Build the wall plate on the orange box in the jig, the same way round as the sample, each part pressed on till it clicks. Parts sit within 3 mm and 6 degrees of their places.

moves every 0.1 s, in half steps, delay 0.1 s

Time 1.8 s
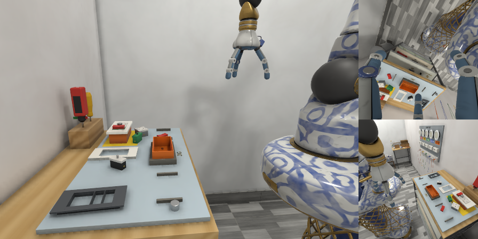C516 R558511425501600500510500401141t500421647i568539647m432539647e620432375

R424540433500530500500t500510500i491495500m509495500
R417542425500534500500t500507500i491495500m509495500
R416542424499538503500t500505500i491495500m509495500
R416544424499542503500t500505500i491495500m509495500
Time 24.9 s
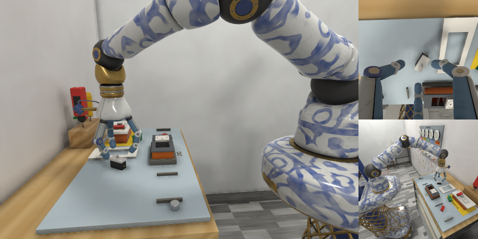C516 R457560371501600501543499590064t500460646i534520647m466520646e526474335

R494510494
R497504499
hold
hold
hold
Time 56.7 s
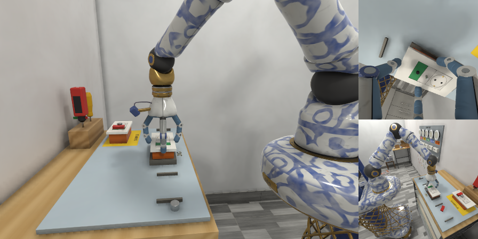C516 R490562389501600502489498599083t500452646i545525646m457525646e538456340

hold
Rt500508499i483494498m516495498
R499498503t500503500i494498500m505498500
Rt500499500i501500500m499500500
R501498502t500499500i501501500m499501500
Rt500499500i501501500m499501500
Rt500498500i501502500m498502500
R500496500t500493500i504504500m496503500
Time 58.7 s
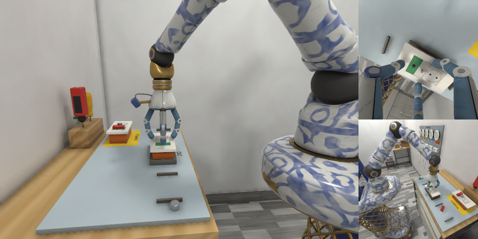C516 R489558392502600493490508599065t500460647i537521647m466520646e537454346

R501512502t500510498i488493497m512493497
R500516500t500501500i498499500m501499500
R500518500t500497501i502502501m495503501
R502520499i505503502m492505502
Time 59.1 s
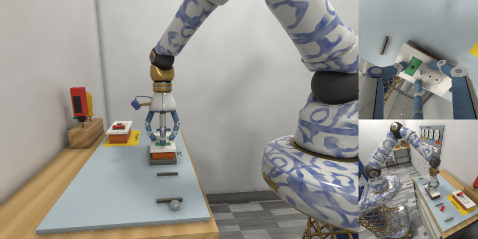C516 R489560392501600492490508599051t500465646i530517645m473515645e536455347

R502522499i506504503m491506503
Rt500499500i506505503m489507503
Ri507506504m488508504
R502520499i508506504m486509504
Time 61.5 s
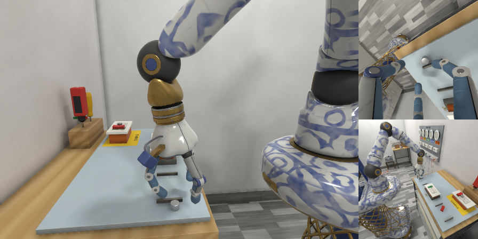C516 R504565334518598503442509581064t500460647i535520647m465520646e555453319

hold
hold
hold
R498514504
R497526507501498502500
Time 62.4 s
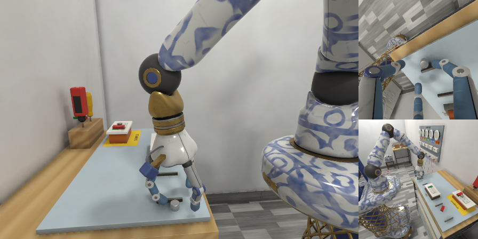C516 R504570335518598503441508581064t500460647i535520647m465520646e553455318

R522502497
R524500496
R524500496
R519500497
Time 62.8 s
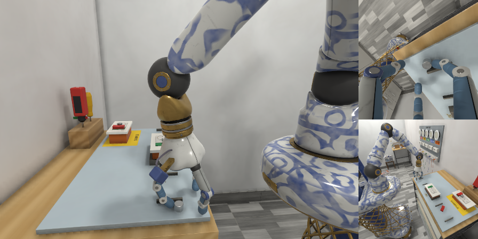C516 R509571335517598503441508581064t500460647i535520647m465520646e555454317

R513498498
R509498499
R504496499
R500492500
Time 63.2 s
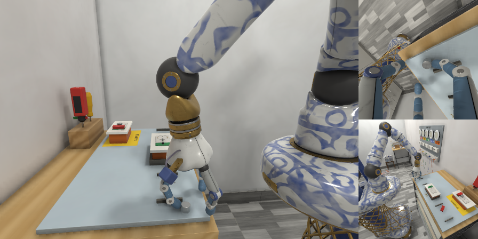C516 R512571334517598503441508581064t500460647i535520647m465520646e557452318

R497480499
R496470501
R497478502
R498492501
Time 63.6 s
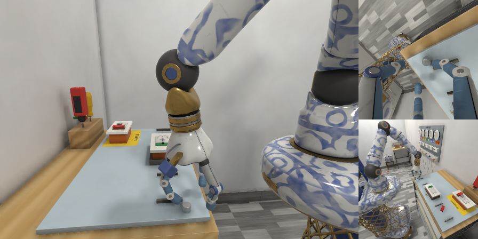C516 R511567334517598503441508581064t500460647i535520647m465520646e559450319

hold
hold
R493496497498500508500
R486494493498500518500t500503500i497499500m502499500
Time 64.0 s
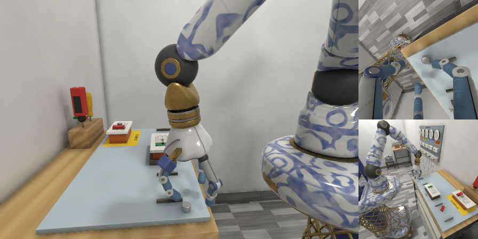C516 R511566334517598503441508581064t500460647i535520647m465520646e559450319

R482496491497500521500t500508500i493496500m507496500
R482500491499500520500t500512500i489494500m510494500
R489504495499500513500t500512500i489494500m510494500
R496506498498500508500t500510500i490494500m510494500
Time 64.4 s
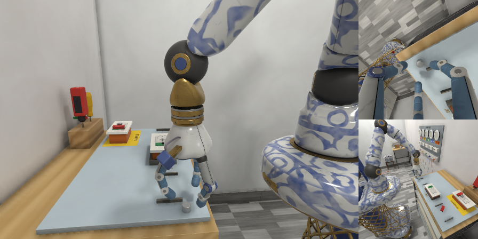C516 R507566332504600501441501580051t500468647i529517647m471517646e563447320

Rt500503499i495497499m504498499
R500500500500500500500t500501500i498499500m501500500
Rt500501500i499499500m501500500
R500500500t500506498i493496497m507496497
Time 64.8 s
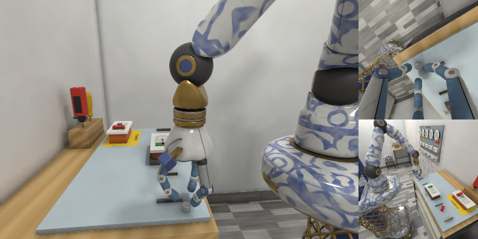C516 R507566332500600501441500581033t500476646i521512646m478513646e563447321

Rt500501500i498499500m501499500
Rt500501500i498499500m501499500
Rt500505498i494496497m506497498
Rt500500501i500499500m500500501
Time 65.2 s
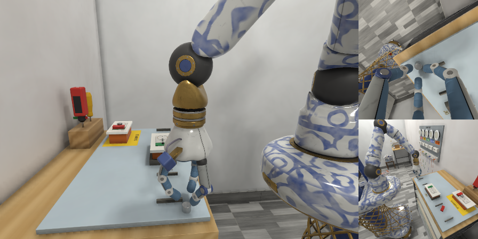C516 R507566332501600501441500581027t500478646i518511646m481511646e563447321

R500502500t500504499i495497498m505497498
R502508499t500497502i505503502m497502502
R502516499
R500520500m497502502
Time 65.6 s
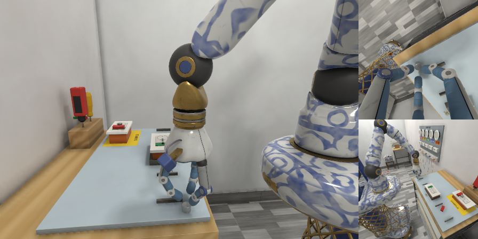C516 R507567332501600501441500580020t500481645i515508645m484509645e563447320

R500520500i502501501
R500518500t500499500
R500514500t500503500i498499501m502498500
R500508500t500506500i493496500m504497500
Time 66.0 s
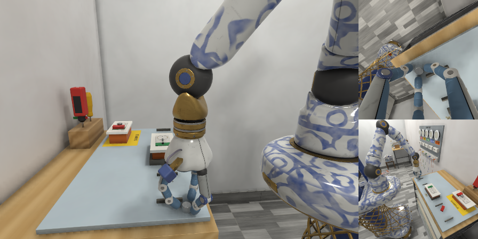C516 R507572332501600501441500581028t500478647i519511646m481511647e560449319

R500504500i495498500m505497500
Rt500506500i495497500m505497500
Rt500505500i496497500m505497500
Rt500503499i496498498m504498498
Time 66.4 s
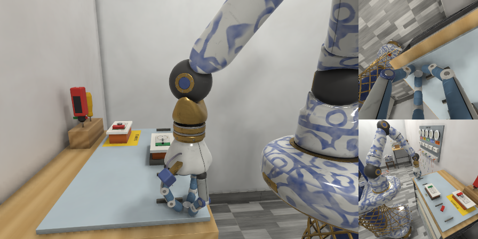C516 R507573332501600501441500581017t500484647i514509647m485509647e559450319

Rt500506496i491495494m509495494
Rt500510494i486492491m514492491
Rt500511494
Rt500510495
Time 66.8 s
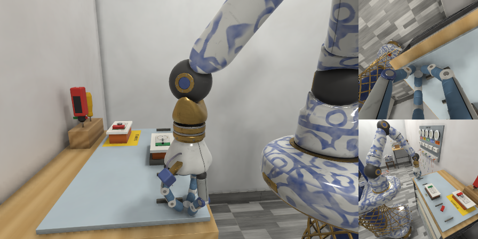C516 R507573332501600501441500581014t500486646i513507646m487508646e559450319

hold
R500496500
R501484504e511494498
R497470514
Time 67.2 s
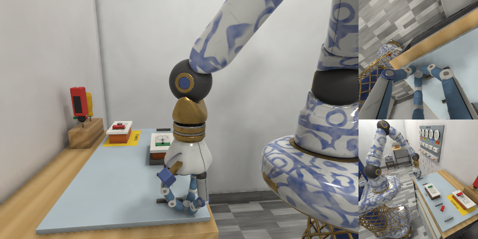C516 R507573332501600501441500581013t500486646i513507646m487508646e560450319

R488460539
R479456569
R472462595
R469468612
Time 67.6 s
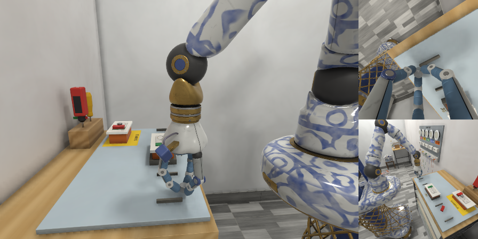C516 R504565340500600500441500581013t500486646i513507646m487508646e561446324

R466470616
R466470619500502500500e462504544
R466472616
R468474615
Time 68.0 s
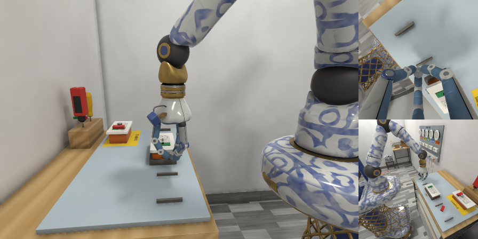C516 R497558365501600500441501581013t500486646i513507646m487508646e553445335

R469476612
R471482601i487494493
R480498571
R489512538
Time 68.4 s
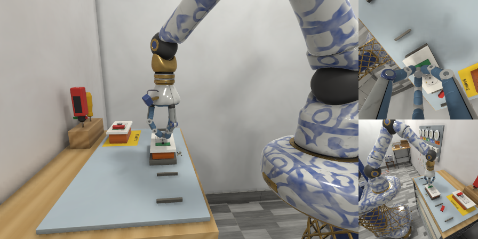C516 R491553388501600499441501581013t500486646i513507646m487508646e544448346

R496514515
R498512504
hold
hold
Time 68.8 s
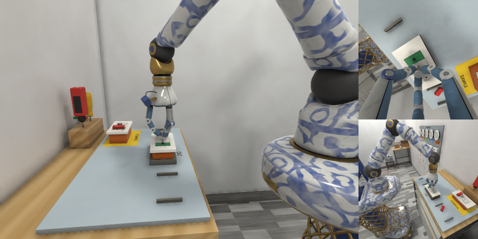C516 R489556394501600500442501581013t500486646i513507646m487508646e540450349

hold
hold
hold
R500504500497500499500
R498508501493498500500
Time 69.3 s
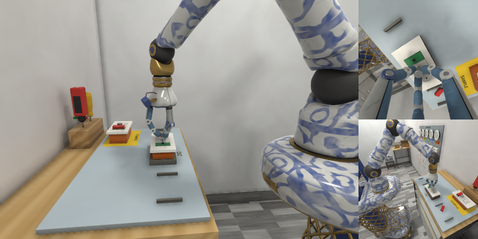C516 R489556394501600500442501581013t500486646i513507646m487508646e541450348

R498510501
R501510502
R502512499
R500512500
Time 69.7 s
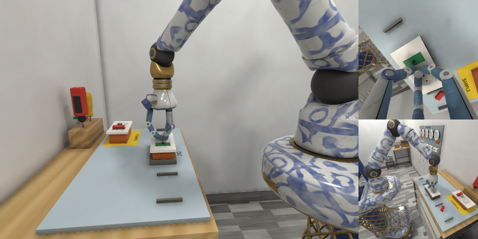C516 R489558394501600497441503581013t500486646i513507646m487508646e539451350

R501508502
R501504502
R500502500
hold
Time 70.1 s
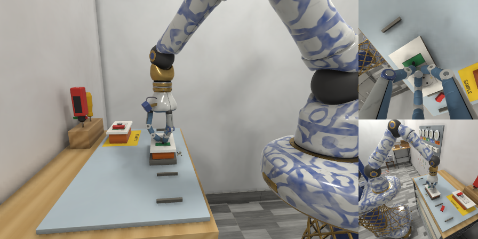C516 R489560394501600497441503581013t500486646i513507646m487508646e538452350

hold
Rt500505498i494497497m507496497
R501498502t500501500i499500500m501500500e497504495
Rt500499500i501500500m499500500
Rt500498500i501501500m498501500
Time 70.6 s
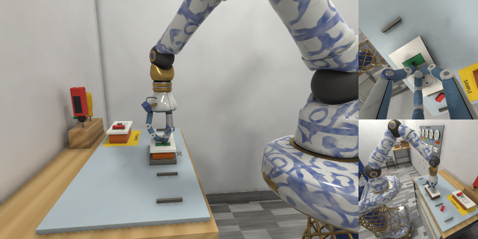C516 R489560394501600497441503581015t500485646i514508646m486508646e538452350

R500498500t500498499i501501499
Rt500497499i502501499m498501499
R500496500t500495500i504503500m497502500
R500492500t500502501i499500501m502499501
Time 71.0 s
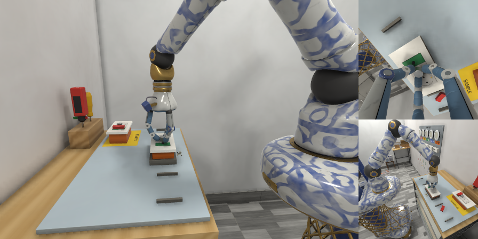C516 R489559394501600497441503581019t500483646i515509646m484509646e538452350

R500484500i498499501m503498501
R500476500i497498500
R500480500t500506500i496497500m505497500
R500488500502500499500t500506500i496497500m505497500
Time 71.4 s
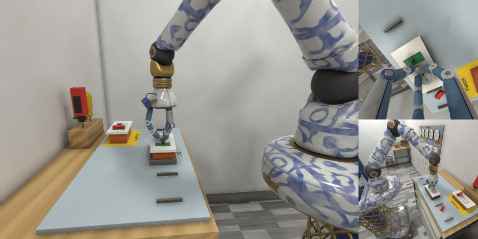C516 R489556394501600497441503581017t500484647i515509647m486508647e540451350

R500494500504500499500i496498500
R502498499504500499500t500501499i499500499m502499499
R502502499503500501500t500505497i494497497m507496496
R500504500503500501500t500501500i498499500m501499500
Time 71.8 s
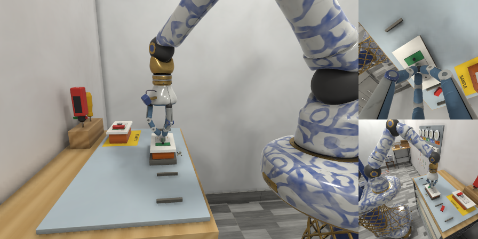C516 R489555394501600499441501581007t500490647i511506646m490506647e541450348

R500506500t500499501
R500510500
R501516502
R500518500
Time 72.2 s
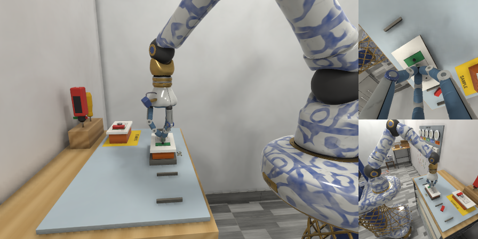C516 R489556394501600500441500581004t500490647i509505646m492505647e540451348

R500522500i500500501m498502501
R499524498i501501502
hold
Ri501502503m496504503
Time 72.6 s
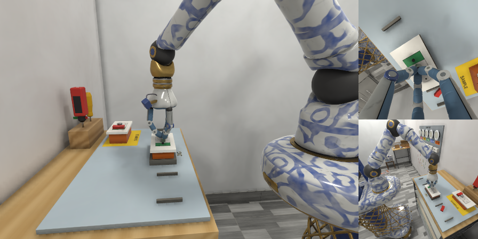C516 R489557394500600500441500581001t500490647i508503645m493503645e539451348

R502522499i502503503
Rt500501500m496505504
R502518499i502503504m495505504
R502500499m495506504
R501482502t500497500i506506504m491508504
R499474517499500498500t500491500i513509503m486510503
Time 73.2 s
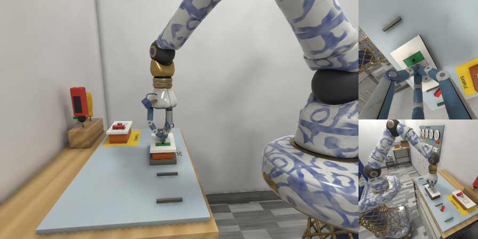C516 R489556394500600500441500581002t500490647i507504646m492505646e540450348

R498476537495498496500t500485500i514508499m488506499
R494496571490496492500t500483500i514507498m488505498
R491514599485494488500t500482500i514507498m488506498
R491524614481494486500t500487500i511506499m489506499e435570598
